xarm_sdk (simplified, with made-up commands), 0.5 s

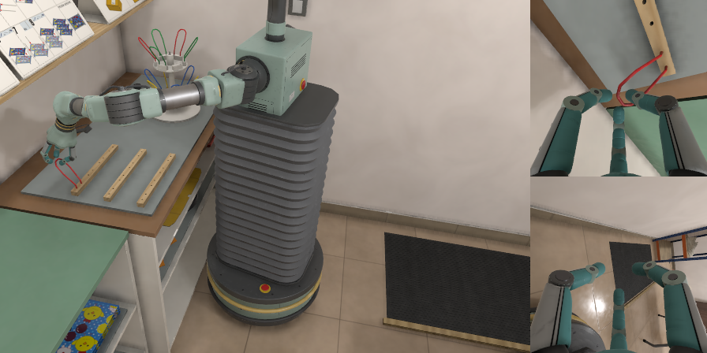R -89 -394 469, -63 -53 -57, -78 42 47, 45, tips 0 -31 147, 27 15 146, -27 16 147. L 596 491 895, 41 9 -91, -89 -19 -42, 23, tips 0 20 147, 17 -10 147, -17 -10 147. Base. Camera -494 1366 1781, 29 -75 -60, -92 -39 5
right.set_servo_cartesian([-89.3, -393.8, 468.9, 140.6, -42.6, -89.2])
right.set_gripper_position(272)
right.move_thumb(0.0, -30.6, 147.0)
right.move_index(26.7, 15.3, 146.4)
right.move_middle(-26.5, 15.8, 146.9)
left.set_servo_cartesian([595.6, 491.5, 894.6, -155.1, 0.0, -78.2])
left.set_gripper_position(140)
left.move_thumb(0.0, 20.2, 147.1)
left.move_index(16.9, -9.6, 146.7)
left.move_middle(-17.1, -9.5, 146.9)
base.move(0.0, 0.0, 0.0)

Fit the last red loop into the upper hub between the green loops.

right.set_servo_cartesian([-89.6, -393.9, 468.7, 140.7, -42.5, -89.2])
right.set_gripper_position(271)
right.move_index(26.4, 15.6, 146.0)
right.move_middle(-27.0, 16.1, 146.5)
left.set_servo_cartesian([597.0, 491.6, 891.7, -155.0, 0.0, -78.1])
left.set_gripper_position(73)
left.move_thumb(0.0, 14.2, 147.1)
left.move_index(11.9, -7.6, 146.7)
left.move_middle(-12.1, -6.5, 146.9)
